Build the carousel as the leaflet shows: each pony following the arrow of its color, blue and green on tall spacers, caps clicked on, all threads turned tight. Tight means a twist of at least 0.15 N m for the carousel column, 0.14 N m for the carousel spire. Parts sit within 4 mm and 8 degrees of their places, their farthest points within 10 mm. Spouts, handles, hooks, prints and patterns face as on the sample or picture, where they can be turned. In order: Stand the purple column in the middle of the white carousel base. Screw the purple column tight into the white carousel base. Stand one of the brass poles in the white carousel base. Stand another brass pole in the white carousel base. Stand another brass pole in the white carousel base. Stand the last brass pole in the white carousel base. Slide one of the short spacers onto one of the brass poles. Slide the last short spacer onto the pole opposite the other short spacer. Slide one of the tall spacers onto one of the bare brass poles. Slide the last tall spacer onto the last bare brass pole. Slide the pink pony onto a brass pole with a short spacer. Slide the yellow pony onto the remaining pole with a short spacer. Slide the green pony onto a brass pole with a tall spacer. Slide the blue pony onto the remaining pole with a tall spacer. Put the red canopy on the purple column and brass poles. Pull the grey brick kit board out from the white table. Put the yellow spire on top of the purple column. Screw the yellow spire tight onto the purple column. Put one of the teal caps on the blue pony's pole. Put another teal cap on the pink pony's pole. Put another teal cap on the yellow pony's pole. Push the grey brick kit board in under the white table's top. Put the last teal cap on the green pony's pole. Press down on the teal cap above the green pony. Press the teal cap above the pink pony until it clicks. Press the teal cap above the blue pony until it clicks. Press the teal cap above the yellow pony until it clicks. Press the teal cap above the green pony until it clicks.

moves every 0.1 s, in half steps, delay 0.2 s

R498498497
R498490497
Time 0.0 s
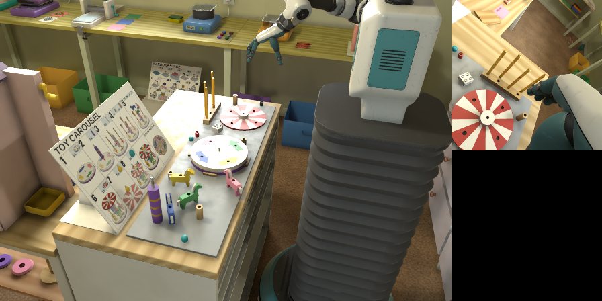C536 R534652597500600500404500528096t515488623i521606624m504606625r487607622l472604602e627615627

R498476497e503476501
R498460497e504462499
R498452497e504452499
R498460497e503458498
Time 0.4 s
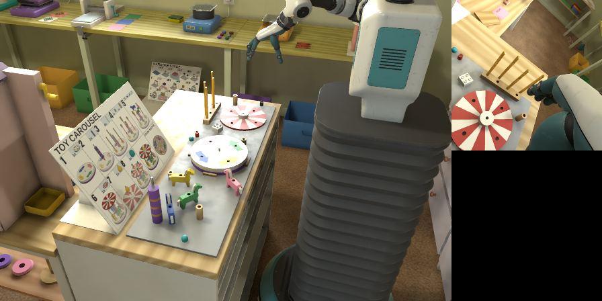C536 R534647597500600500404500528096t515488623i521606624m504606625r487607622l472604602e627612627

R498472497e504466499
Re506478498
hold
hold
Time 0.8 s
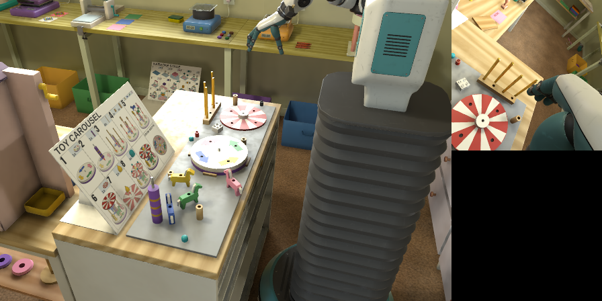C536 R534642597500600500404500528096t515488623i521606624m504606625r487607622l472604602e627606626

hold
hold
hold
Rr500497501
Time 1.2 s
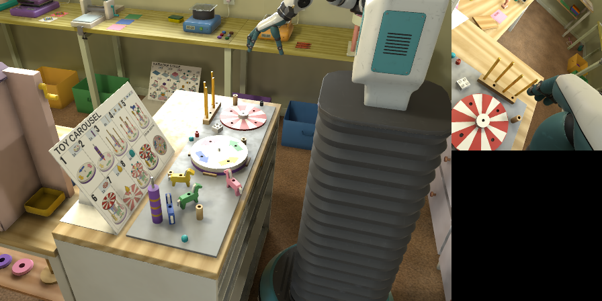C536 R534642597500600500404500528096t515488623i521606624m504606625r487607622l472604602e627606626

Ri501500500m501500500r500476499l501488505
Ri502500500m502500500r501442481l505457504
Rr502440455l507437481
Rr502462451l505450456
Ri501500500r502489467l503477458
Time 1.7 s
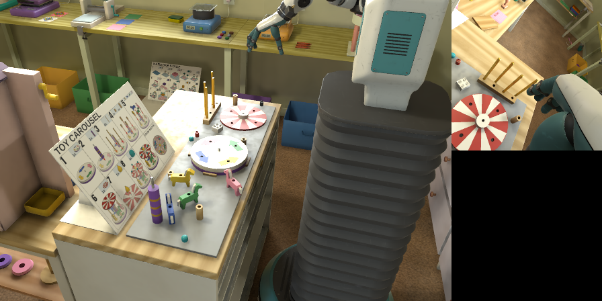C536 R534642597500600500404500528096t515488623i522605624m505606625r487563613l475575609e627606626

hold
Rl500501491
Rr500500498l500501496
R497496495498500501500r500500498l500501497
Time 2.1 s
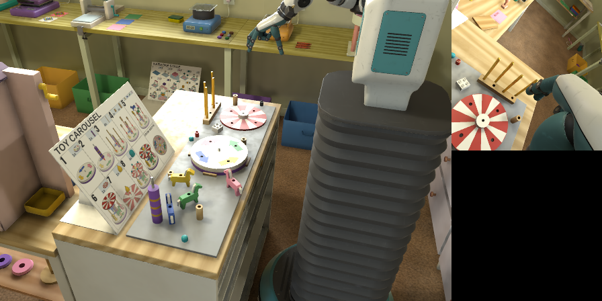C536 R534642597500600500404500528096t515488623i524605624m506606625r490540570l479538564e627606626

R494496492497502502500r500500496
R491496487492504503500r500500498
R488496482486506504500r500500498
R484496480482510505500
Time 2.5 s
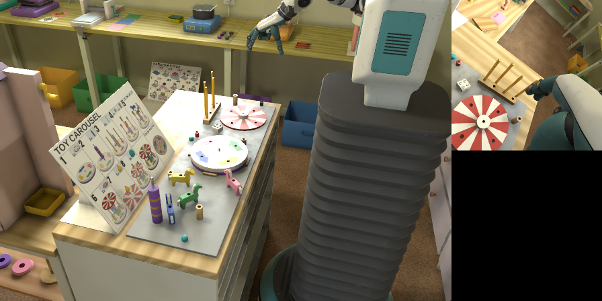C536 R534642596499600498404499529096t515488623i524605624m506606625r490540567l479539560e627607626

R483494475477512508500
R481492472472514509500
R477490470468516510500
R474486465463518510500
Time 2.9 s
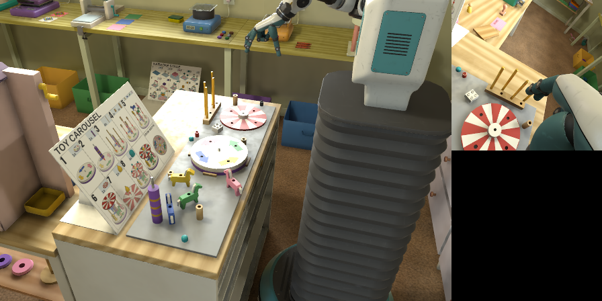C536 R531641592493598484407499536096t515488623i524605624m506606625r490540566l479539560e626610625

R471482464459520511500
R470478462455520511500
R467476462448522513500
R466472463443526512500
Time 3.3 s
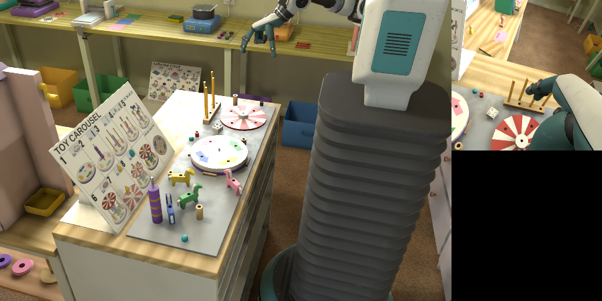C536 R525638584483590459412505548096t515488623i524605624m506606625r490540566l479539560e625615624

R465466466439528510500
R464460468436528509500
R463456474431528508500
R464452478425530507500
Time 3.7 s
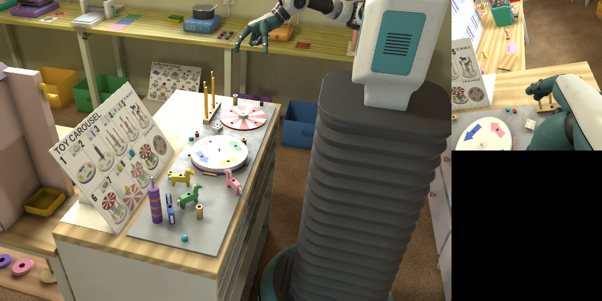C536 R518631576466564431421520558096t515488623i524605624m506606625r490540566l479539560e624621621

R464448486421530505500
R465446495418530504500
R463446503413530503500
R467448512409528501500
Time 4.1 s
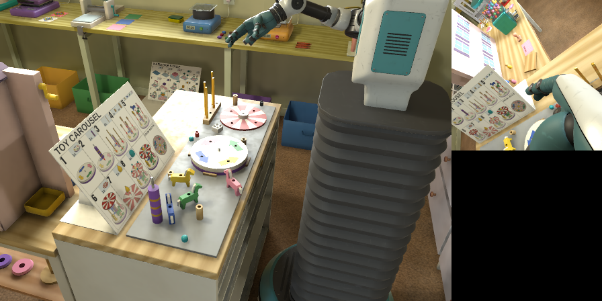C536 R510619573447519417432549555096t515488623i524605624m506606625r490540566l479539560e622628617

R470450523403526500500
R472454533401524499500
R471458543396524500500
R475466553395522501500
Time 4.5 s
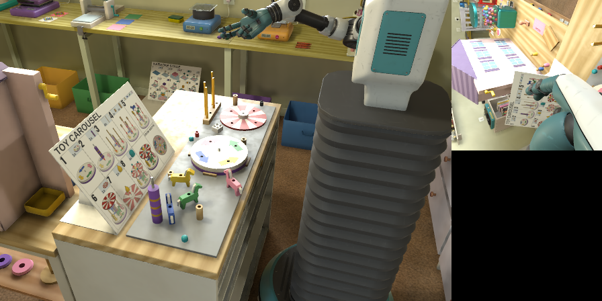C536 R502607577432467435440577524096t515488623i524605624m506606625r490540566l479539560e621636612

R477474563390522501500
R482484577387522504500
R485496589380522508500
R492512599375522511500
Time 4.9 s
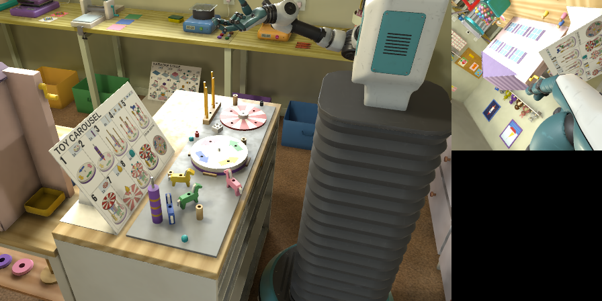C536 R497599592425435488439574472096t515488623i524605624m506606625r490540566l479539560e619643605

R498534608373524515500
R506556614372528518500
R514582611370532522500e492538448
R520602602372534525500
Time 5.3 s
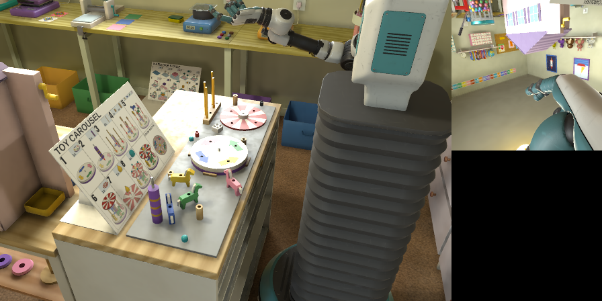C536 R496605618435449556427523436096t515488623i524605624m506606625r490540566l479539560e617651595

R525618587378538526500
R527626573385542526500
R523626557397544526500
R510614544409546522500
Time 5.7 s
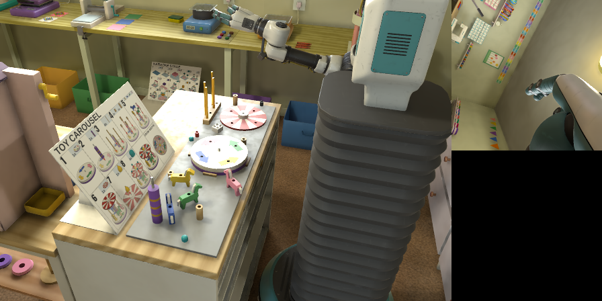C536 R502630640459510590416458466096t515488623i524605624m506606625r490540566l479539560e614658585

R488590532419546516500
R465558516435536507500
R448532498450526500500
R442520486456518498500
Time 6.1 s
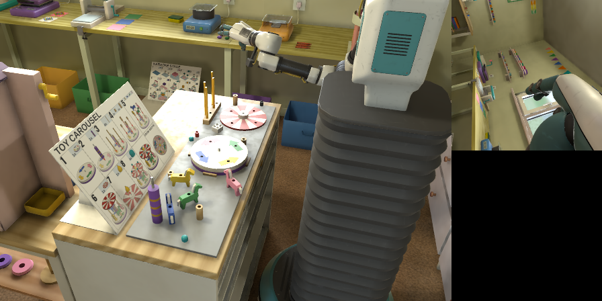C536 R504655649481562576422443527096t515488623i524605624m506606625r490540566l479539560e600660577

R439512474457512497500
R441508462461506495500
R440500454462502494500
R440496446464498493500
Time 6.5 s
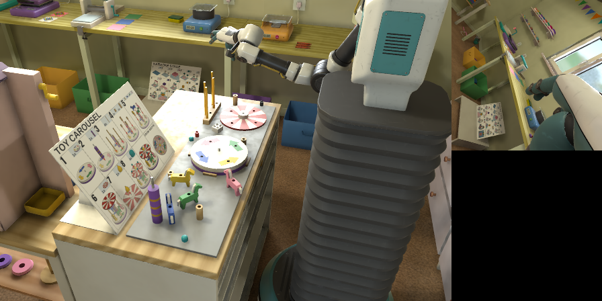C536 R492661645490584554426457552096t515488623i524605624m506606625r490540566l479539560e580655573

R443490440467494493500
R446486437469492494500
R450482437472492495500
R456480438474492493500
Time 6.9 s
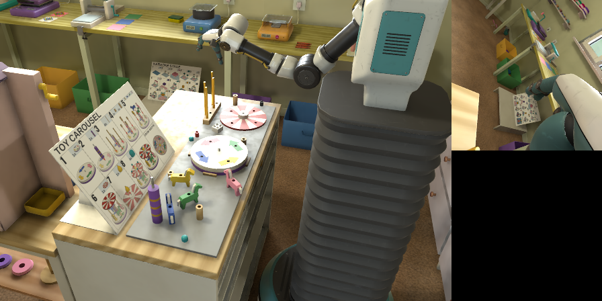C536 R479662633494595531423476559096t515488623i524605624m506606625r490540566l479539560e566648569

R462478439477490494500
R465476444479490495500
R471476450483490497500
R477476455486490497500
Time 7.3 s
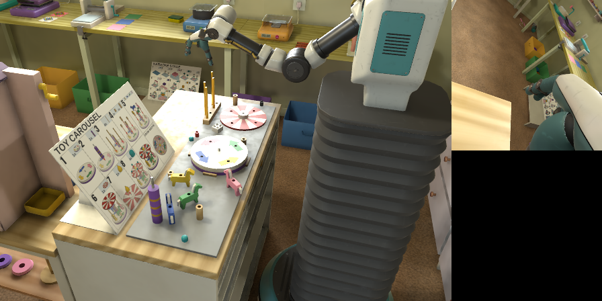C536 R470659620497599513419490557096t515488623i524605624m506606625r490540566l479539560e557641566

R482480459488492496500
R486484468491494497500
R489484476493494497500
R494490484
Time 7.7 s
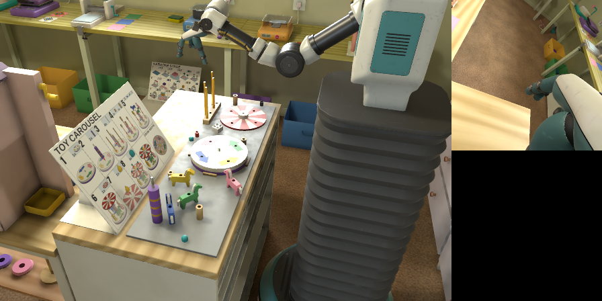C536 R465655611499600502415498553096t515488623i524605624m506606625r490540566l479539560e552636564

R498492489
hold
hold
hold
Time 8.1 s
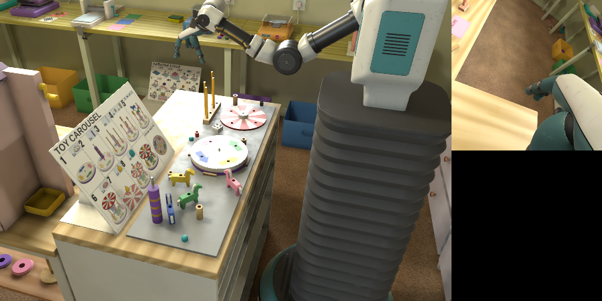C536 R464654608500600500414500551096t515488623i524605624m506606625r490540566l479539560e551635563

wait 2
R502494496
hold
R504494495
R502496496
hold
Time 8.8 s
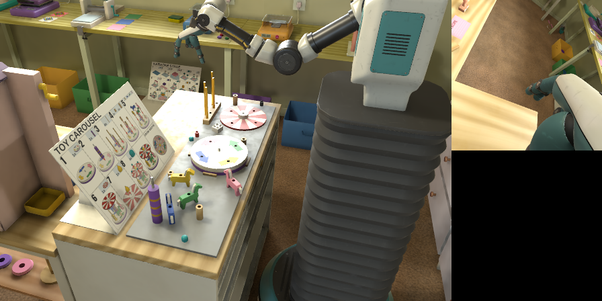C536 R464653608500600500414500551096t515488623i524605624m506606625r490540566l479539560e551635563

hold
B499503502
B497509506
B495518512
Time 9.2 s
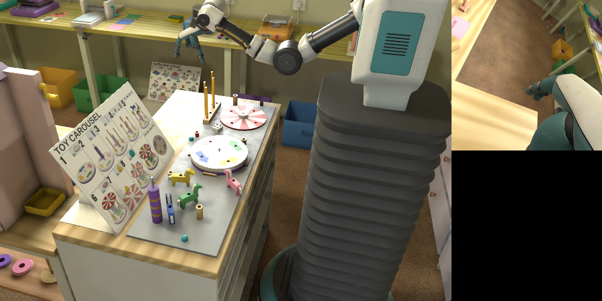C536 R464653608500600500414500551096t515488623i524605624m506606625r490540566l479539560e551635563

R502494489500500500500 B492526518
B490533523
R502494492 B488539527
B486545531
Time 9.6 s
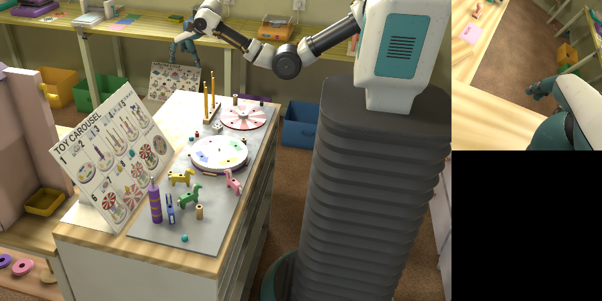C536 R459653590500600500412500547096t515488623i524605624m506606625r490540566l479539560e548635549

B484550534
B482553536
B482555538
B481557539
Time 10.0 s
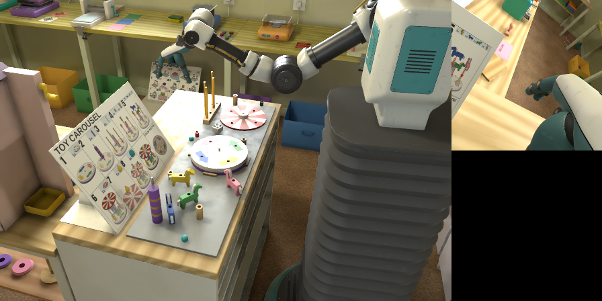C536 R452653554500600500407500538096t515488623i524605624m506606625r490540566l479539560e545635523

B481557540
B482556539
B483553537
B484550534
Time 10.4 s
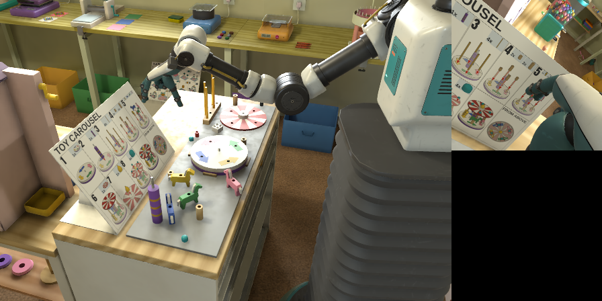C536 R449653511500600500404500527096t515488623i524605624m506606625r490540566l479539560e544635491

B485546532
B487541528
B489534523
B492527519
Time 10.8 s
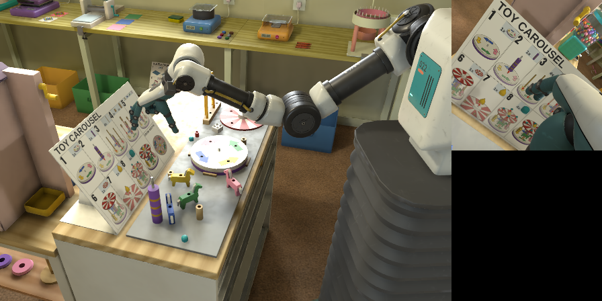C536 R449653476500600500402500518096t515488623i524605624m506606625r490540566l479539560e546635465

B494519514
B497511507
hold
hold
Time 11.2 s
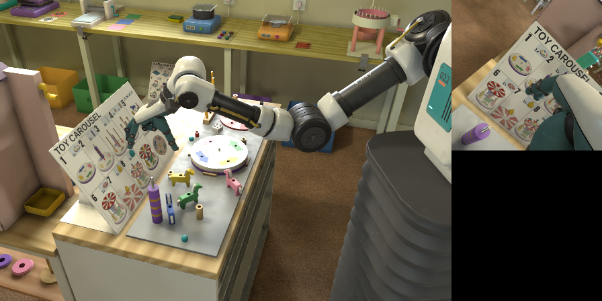C536 R451653460500600500401500514096t515488623i524605624m506606625r490540566l479539560e548635453

hold
hold
hold
hold
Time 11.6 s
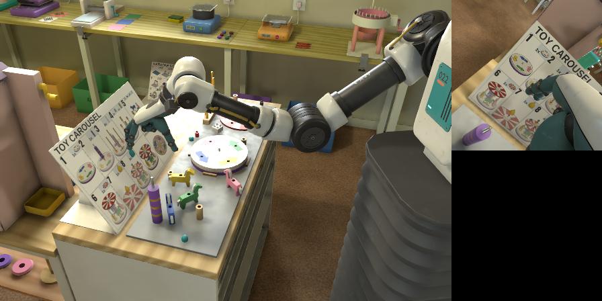C536 R450654461500600500401500514096t515488623i524605624m506606625r490540566l479539560e548635454

hold
hold
hold
hold
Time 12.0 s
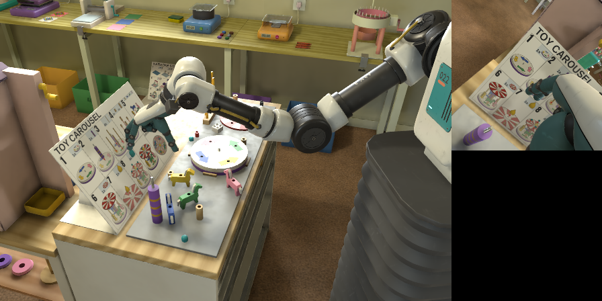C536 R451653460500600500401500514096t515488623i524605624m506606625r490540566l479539560e548635453

R502504496t500503501i500496501m500496500
R503512493t500512501i500485501m500488500
R503518493m500488500
R503516493t500513500i500489500m500488500
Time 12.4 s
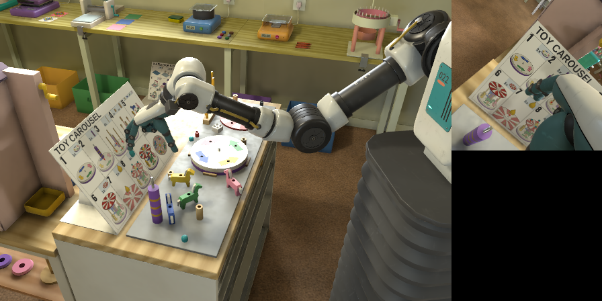C536 R451655460500600500401500514094t515492624i524599626m506602625r490540566l479539560e548636453

R503522493t500511500i500489500m500488500
R502528492500498500500t500513500i500489500m500488500
R502532492t500507500i500496500m500490500
R501532490t500504500i500497500m501495500
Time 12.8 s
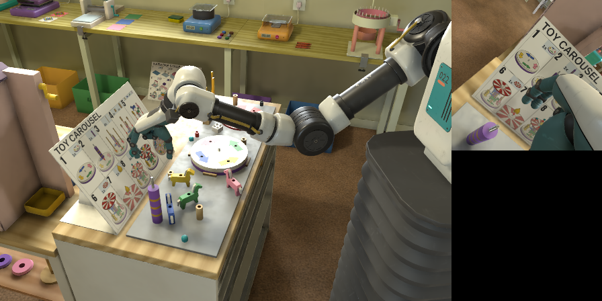C536 R451660459500600500401500513061t515508624i524583626m506585625r490540566l479539560e550637453

R501532490t499500500i500499500m501500500
R502532492501498502500t500511499i500493499m500496499r500501499l500500499
R503532493t500503500i500499500m500499500r500501500l501500500
R503532493t501511499i500494499m500493499r500500499l500500499
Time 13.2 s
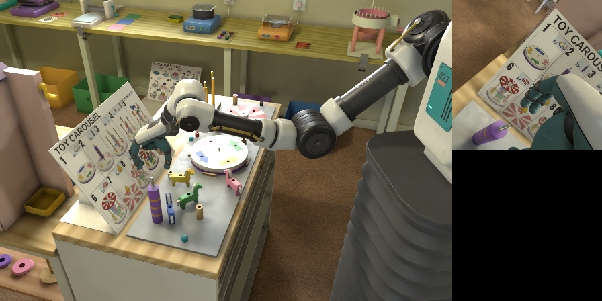C536 R450668458500600500401500512052t515513624i524579625m507581625r490540566l479539560e551639452

R501530494t500497500i500502500m500501500r500500501l500500501
R501528494
R502522496
R502516496
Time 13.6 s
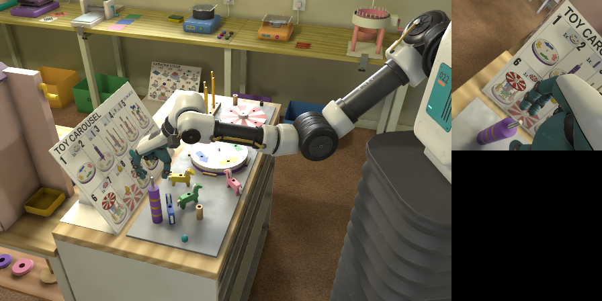C536 R450675457500600500401500512046t515517624i524578625m506578625r490540566l479539560e553640452

R503512498l500500499
R503512498
hold
hold
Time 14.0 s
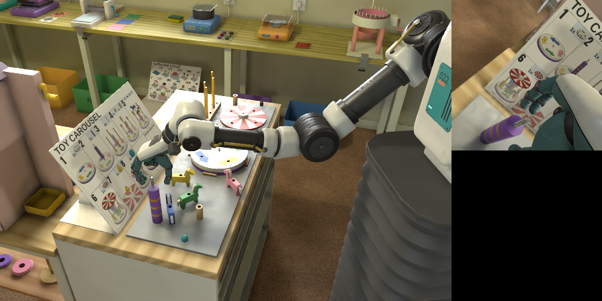C536 R450679457500600500401500512050t515514624i524579625m506580625r490540567l478539560e553641452

hold
R502508499
R502522499
R503532498
R503532498
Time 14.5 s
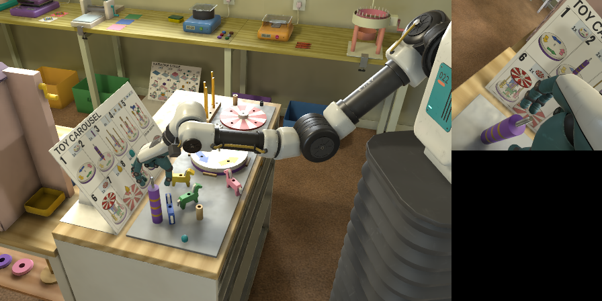C536 R450681457500600500401500512050t515514624i524579625m506580625r490540567l478539559e554641452

R503530498
R502524499
R502512499
hold
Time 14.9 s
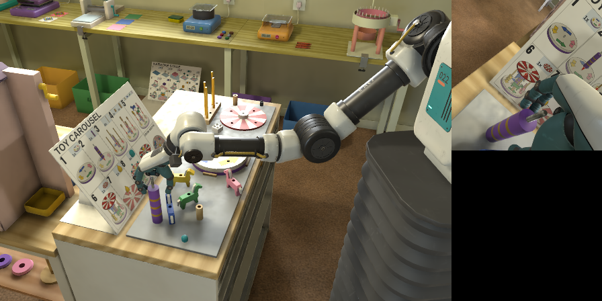C536 R450688457500600500401500512050t515514624i524579625m506580625r490540567l478539559e554642452

hold
Rt500505500i500495500m500496500
hold
Rt500505500i500495500m500496500
Rt500504500i500496500m500496500
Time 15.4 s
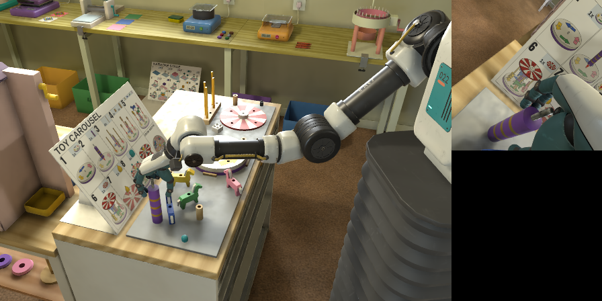C536 R450689457500600500401500512046t515516624i524577625m506578625r490540567l478539559e554642452

Rt500503500i500496500m500496500
Rt500503500i500496500m500496500
Rt500503500i500496500m500496500
Rt500503500i500496500m500496500
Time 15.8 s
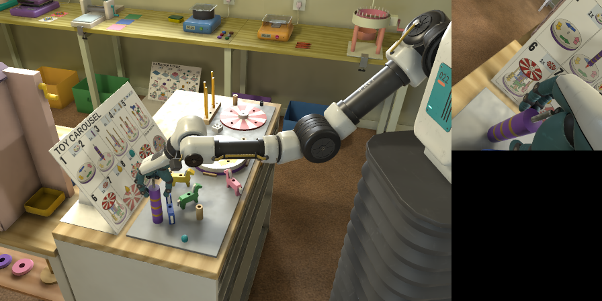C536 R450689457500600500401500512036t515521624i524571625m506573625r490540567l478539559e554642452

Rt500503500i500496500m500496500
Rt500503500i500496500m500496500
Rt500504500i500496500m500496500
Rt500499500i500495500m500496500
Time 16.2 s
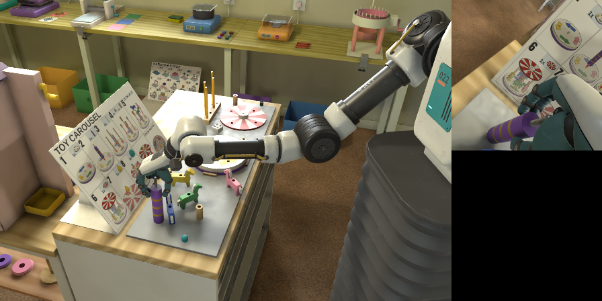C536 R450689457500600500401500512028t515524624i524567625m506568625r490540567l478539559e554642452

Rt500505499i500498499m500499499r500500499
Rt501516496i499494498m500494498r500500497l501500498
Rt503527492i498491497m500491496
Rt503528490i498488496m499488495r500500497l501501497
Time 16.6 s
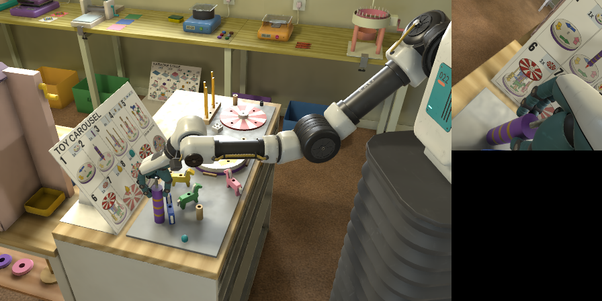C536 R450689457500600500401500512026t515524624i524564625m506566625r490540566l478539559e554642452

Ri498486496m499486495r500500497
Rt502526491i498485495r500500497l501500498
Rm500486494r500500497l500500498
Rr500500497l500500498
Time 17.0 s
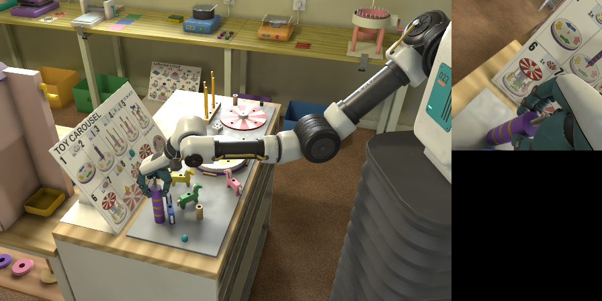C536 R450689457500600500401500512022t516528624i524565625m506566625r490540562l479540556e554642452

hold
R502492499r500501497l500501498
R500474500
R497454507500498500500
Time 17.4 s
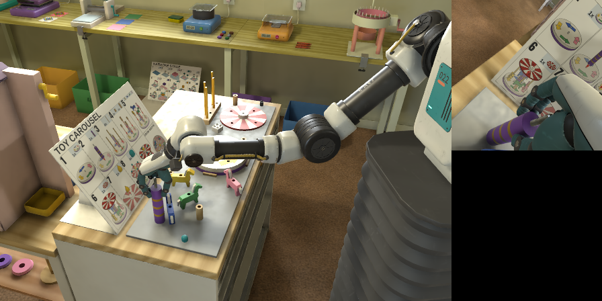C536 R450689457500600500401500512022t516528624i524564625m506566625r491540559l479540554e554642452

R481448532500492500500r499501498l500501498
R464450561500484500500
R453456580500480500500
R451458588499478503500r500502499
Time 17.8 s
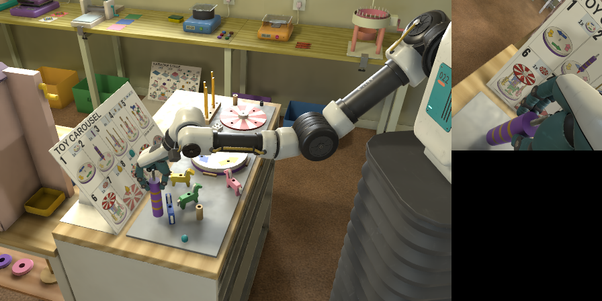C536 R447682461500600500400500508022t516528624i524564625m506566625r490541557l478541551e550637457

R465464591499472503500
R487470588501468502500
R512478583501464502500
R533488574501464502500
